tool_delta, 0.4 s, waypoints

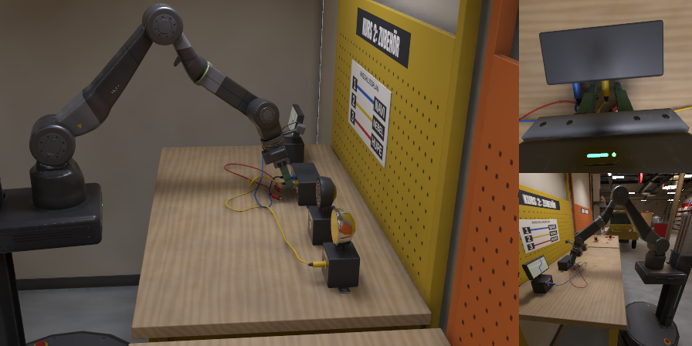R 91 697 1706, 34 94 3, 9 0 -100, 30. Base. Camera 744, 0 37 93, 100 -1 0

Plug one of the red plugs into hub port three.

R495501476498499506499 B500500500
